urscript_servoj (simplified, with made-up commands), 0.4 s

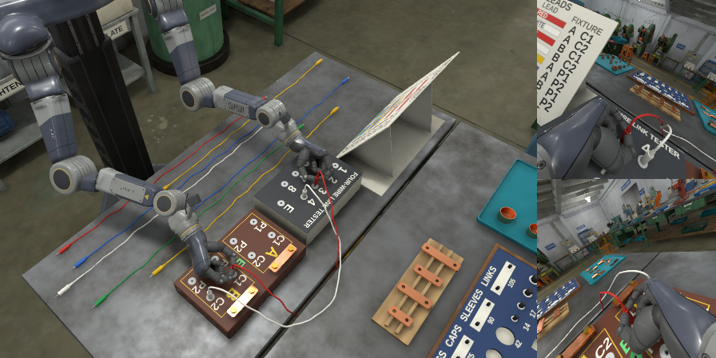R joints 23 43 -50 60 -18 -35 128, 757 -189 80, 76 47 -46, 52 -85 -1, 0, tips 20 36 106, 19 57 107, 6 45 63, -10 43 55, -22 42 51. L joints -14 38 21 65 -3 -37 59, 745 147 99, 61 -58 -53, -68 -73 2, 0, tips 20 -36 106, 18 -57 108, 6 -45 63, -11 -44 56, -22 -42 51. Torso joints 554. Base. Camera 1149 -499 1058, -42 46 -78, 74 67 -1
right: servoj([0.3970, 0.7432, -0.8773, 1.0480, -0.3091, -0.6095, 2.2295])
right: rq_move(255)
right: set_thumb([0.020, 0.036, 0.106])
right: set_index([0.019, 0.057, 0.107])
right: set_middle([0.006, 0.045, 0.063])
right: set_ring([-0.010, 0.043, 0.055])
right: set_little([-0.022, 0.042, 0.051])
left: servoj([-0.2514, 0.6606, 0.3680, 1.1326, -0.0512, -0.6440, 1.0294])
left: rq_move(255)
left: set_thumb([0.020, -0.036, 0.106])
left: set_index([0.018, -0.057, 0.108])
left: set_middle([0.006, -0.045, 0.063])
left: set_ring([-0.011, -0.044, 0.056])
left: set_little([-0.022, -0.042, 0.051])
set_torso([0.554])
set_base([0.000, 0.000, 0.0000])

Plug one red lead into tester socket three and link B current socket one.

right: servoj([0.3757, 0.7147, -0.8676, 1.0339, -0.4961, -0.5924, 2.3043])
right: set_thumb([0.019, 0.053, 0.095])
right: set_index([0.022, 0.041, 0.095])
right: set_ring([-0.011, 0.043, 0.056])
right: set_little([-0.021, 0.042, 0.050])
left: servoj([-0.2534, 0.6563, 0.3690, 1.1334, -0.0533, -0.6511, 1.0313])
left: set_thumb([0.021, -0.054, 0.095])
left: set_index([0.023, -0.037, 0.093])
left: set_ring([-0.010, -0.043, 0.055])
set_base([0.000, 0.000, 0.0003])
